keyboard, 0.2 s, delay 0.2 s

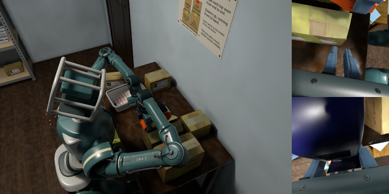R -13 915 667, 2 100 1, 42 0 -91, 58. L -42 970 763, 18 84 -51, -94 -1 -35, 14. Base. Camera 1895, -1 73 68, 100 2 0

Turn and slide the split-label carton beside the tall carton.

R> a6 f22 s6 q1 x10
